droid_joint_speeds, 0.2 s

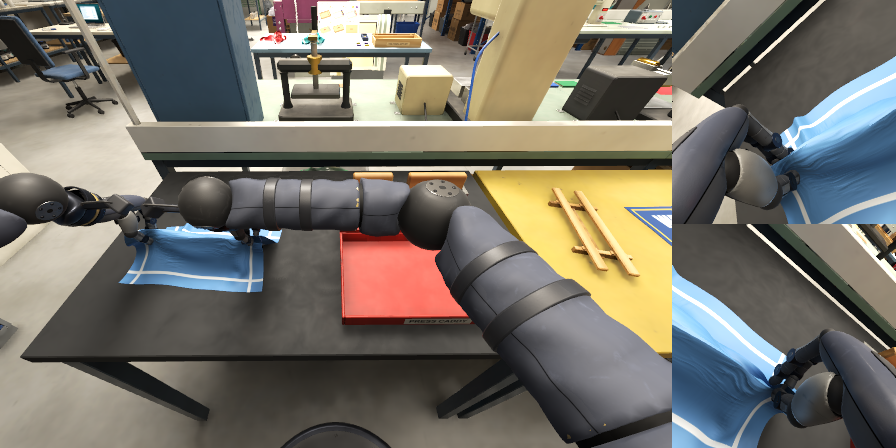R joints 86 -13 -89 78 -132 92 -90, 510 192 70, 1 0 -100, 100 -2 1, 0, tips 15 42 122, 24 54 125, 6 60 123, -10 43 56, -22 42 51. L joints 60 83 -61 109 69 -57 30, 521 417 72, 1 0 -100, -100 2 -1, 0, tips 16 -34 123, 24 -47 125, 5 -49 123, -10 -43 56, -22 -42 51. Torso joints 582. Base. Head 0 45. Camera 132 1 496, 71 0 -71, 0 -100 0

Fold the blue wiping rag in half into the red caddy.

[0.22, 0.06, 0.10, 0.12, 0.20, 0.11, -0.01, 1.00, 0.000, 0.000, 0.000, 0.000, 0.000, 0.000, 0.000, 0.000, 0.000, 0.000, 0.000, 0.000, 0.000, 0.000, 0.000, 0.16, 0.00, 0.13, 0.08, 0.12, -0.28, -0.02, 1.00, 0.000, 0.000, 0.000, 0.000, 0.000, 0.000, 0.000, 0.000, 0.000, 0.000, 0.000, 0.000, 0.000, 0.000, 0.000, -0.006, 0.000, 0.000, 0.00, 0.00, 0.00]
